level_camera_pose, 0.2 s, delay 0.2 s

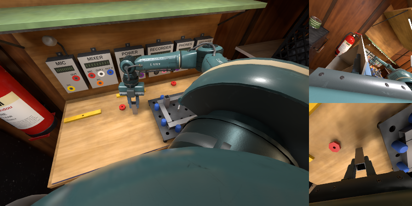R -103 464 399, 0 98 -20, 100 0 1, 25. L -554 143 -309, -6 1 100, 87 -48 6, 3. Base. Head -49 48. Camera 552, 0 75 67, 100 0 0
R474616350500598480600500501025 L361536173494501600587452506003 B500500500 E500500

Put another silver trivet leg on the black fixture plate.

R488604345501598479599501510000 L362535173494499600587452505000
